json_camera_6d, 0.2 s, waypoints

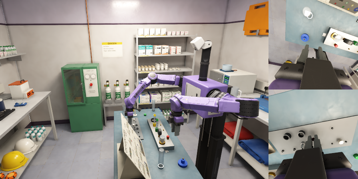R -38 301 1438, 1 95 31, -12 -31 94, 10. L 260 270 1008, 2 95 31, -24 -30 92, 32. Base. Camera 792, -1 -95 -32
{"right": {"position": [-0.038, 0.301, 1.438], "rotation": [-0.993, 0.046, -0.112, -0.121, -0.309, 0.943], "gripper": 0.010}, "left": {"position": [0.260, 0.270, 1.008], "rotation": [-0.971, 0.092, -0.219, -0.237, -0.300, 0.924], "gripper": 0.032}, "base": [0.000, 0.000, 0.000]}

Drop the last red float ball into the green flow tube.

{"right": {"position": [0.060, 0.240, 1.365], "rotation": [-0.993, 0.049, -0.111, -0.120, -0.314, 0.942], "gripper": 0.000}, "left": {"position": [0.261, 0.269, 1.008], "rotation": [-0.973, 0.089, -0.212, -0.229, -0.299, 0.927], "gripper": 0.032}, "base": [0.000, 0.000, 0.001]}
